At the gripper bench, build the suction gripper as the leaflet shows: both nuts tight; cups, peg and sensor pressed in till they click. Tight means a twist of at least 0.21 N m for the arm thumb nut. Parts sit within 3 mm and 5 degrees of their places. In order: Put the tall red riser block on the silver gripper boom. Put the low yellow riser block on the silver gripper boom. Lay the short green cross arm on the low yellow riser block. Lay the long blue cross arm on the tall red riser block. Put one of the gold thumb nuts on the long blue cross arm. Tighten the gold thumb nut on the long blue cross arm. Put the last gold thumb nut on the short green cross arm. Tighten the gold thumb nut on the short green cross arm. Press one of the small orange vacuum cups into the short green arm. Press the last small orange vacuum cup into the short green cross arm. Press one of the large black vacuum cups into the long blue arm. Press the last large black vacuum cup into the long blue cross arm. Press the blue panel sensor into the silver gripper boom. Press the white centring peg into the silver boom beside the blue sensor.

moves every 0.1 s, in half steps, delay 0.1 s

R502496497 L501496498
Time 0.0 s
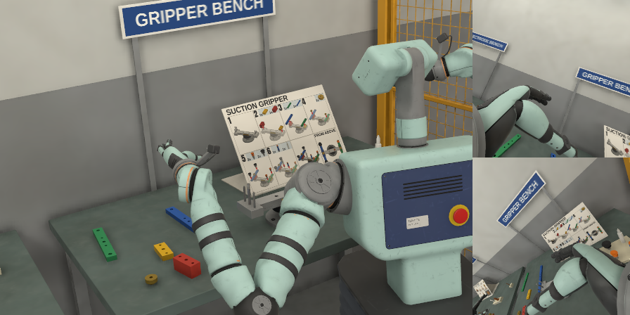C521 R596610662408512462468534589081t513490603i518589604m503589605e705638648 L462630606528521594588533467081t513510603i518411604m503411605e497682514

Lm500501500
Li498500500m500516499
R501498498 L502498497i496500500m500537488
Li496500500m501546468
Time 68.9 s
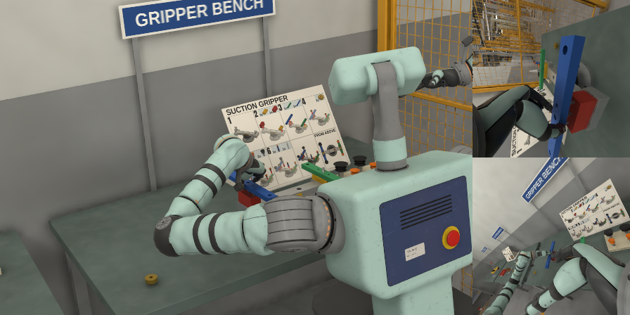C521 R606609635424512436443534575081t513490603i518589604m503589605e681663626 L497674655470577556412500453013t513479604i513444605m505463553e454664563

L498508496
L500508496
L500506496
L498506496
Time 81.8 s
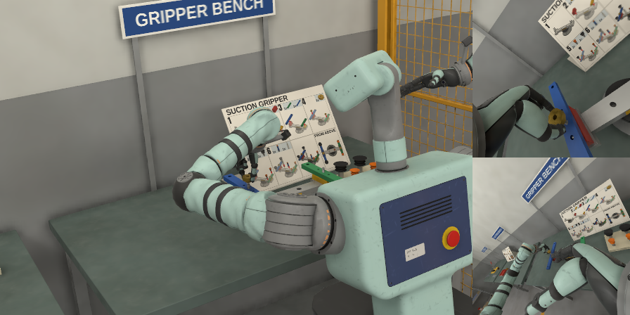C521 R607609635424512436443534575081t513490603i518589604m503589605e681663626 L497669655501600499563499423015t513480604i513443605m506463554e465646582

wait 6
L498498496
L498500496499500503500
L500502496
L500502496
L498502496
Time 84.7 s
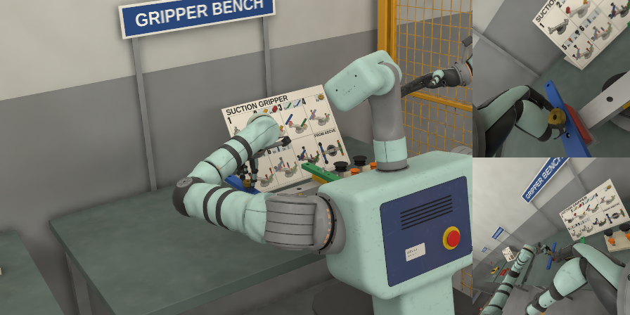C521 R607609635424512436443534575081t513490603i518589604m503589605e681663627 L497673655499600498554499416015t514480604i513443605m506463554e463651580

L500498496501592497500
L500498496501592497500
L498498496501592497500e506530494
L498498496501590497500
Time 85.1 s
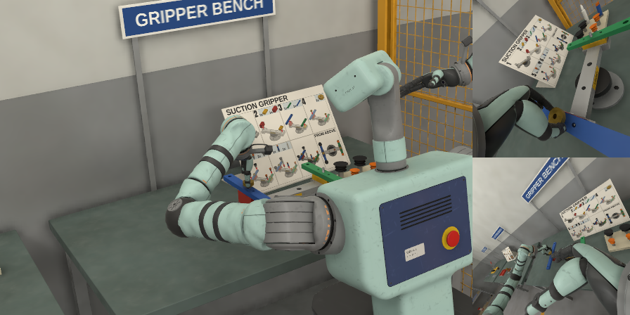C521 R606609635424512436443534575081t513490603i518589604m503589605e681663626 L497673655499600498478498402014t515479604i513442605m506463554e461661575

L500498496499590498500
L498498496499592498500
L498498496501592497500e536486542
L500498496499592498500
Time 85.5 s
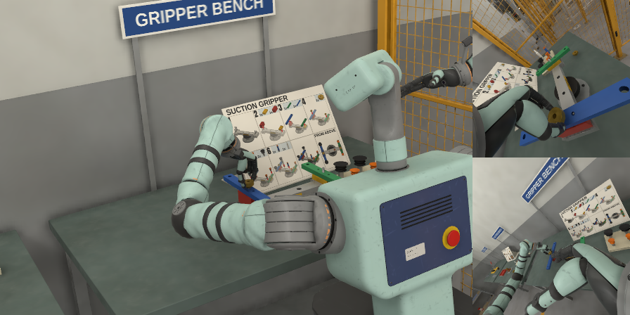C521 R607609635424512436443534575081t513490603i518589604m503589605e681663626 L497673655499600498426498432014t514478604i513441605m506463554e464660578

L500496496499584498500
L498496496499552498500
hold
L499496494501502502500
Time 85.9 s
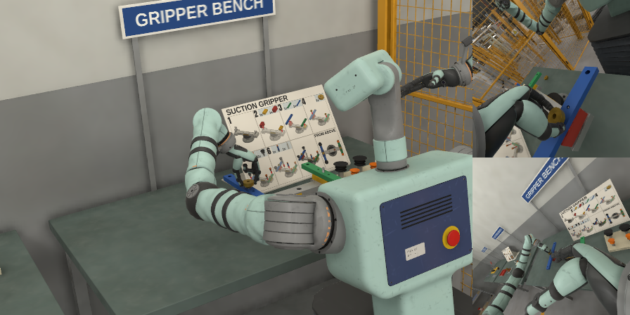C521 R607609635424512436443534575081t513490603i518589604m503589605e681663626 L497673655500600498401500484014t514478604i513441605m506463554e472654587

hold
hold
L500496496500500500500t500489497i502516496m500499499
hold
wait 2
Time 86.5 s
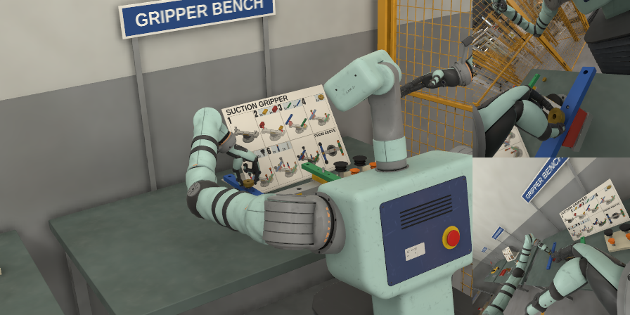C521 R607609635424512436443534575081t513490603i518589604m503589605e681663626 L497673655499600499401499485014t513479604i512441605m506462553e472654587

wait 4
Lt500488497
Lt499494499i501507499
L497498495t500501500i500499500
L497498495500498500500
Lt500502500i500499500
Lt500502500i500499500
